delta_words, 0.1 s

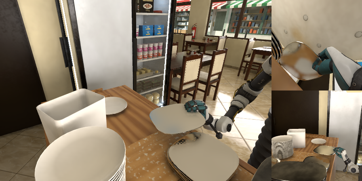R 255 400 631, -97 -17 -18, 20 -97 -13, 0, tips 17 38 124, 23 54 126, 4 53 125, -12 51 122, -27 52 110. Camera 483, 0 42 91, 100 1 0

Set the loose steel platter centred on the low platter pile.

R right 23 up 10 near 49 ccw 10 tipright 2 close 1t496530486i496481491m501493497r501496498l501498499
